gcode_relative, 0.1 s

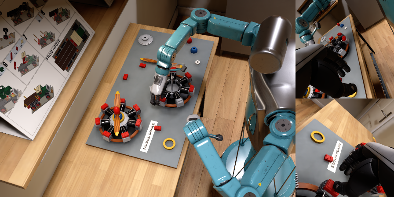R 562 -40 116, 0 1 -100, 48 88 1, 26, tips 15 27 123, 21 68 125, 4 68 125. L 417 203 215, 0 0 -100, -7 100 0, 28, tips 15 -25 125, 22 -68 126, 4 -68 126. Base. Camera 491 908 1427, 8 -59 -81, -100 -3 -7

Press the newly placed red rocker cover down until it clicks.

T1 G91 G1 X0.0 Y0.0 Z0.0 A0.0 B0.0 C0.0 S27.6
T2 G91 G1 X0.0 Y0.0 Z0.0 A0.0 B0.0 C0.0 S28.5
